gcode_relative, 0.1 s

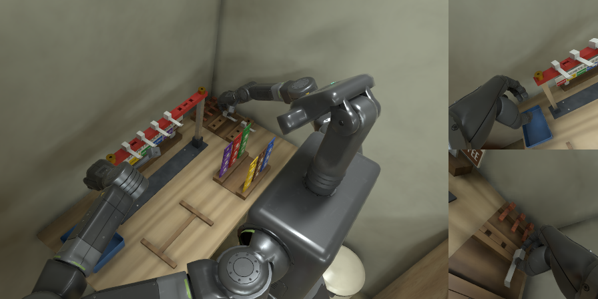R 550 -565 47, 0 -20 -98, 100 2 0, 8, tips 15 30 124, 15 63 125, 7 43 74, -10 40 65, -21 39 59. L 459 146 323, 14 -17 -98, -99 -1 -14, 31, tips 15 -23 125, 24 -70 125, 6 -70 125, -10 -40 66, -22 -39 59. Base. Camera -45 472 1127, 32 -59 -74, -80 -59 11

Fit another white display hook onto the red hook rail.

T1 G91 G1 X0.0 Y0.0 Z0.0 A0.0 B0.0 C0.0 S0.0
T1 M100 (thumb) 0.2 2.5 -0.6
T1 M100 (index) 0.5 -2.3 -1.1
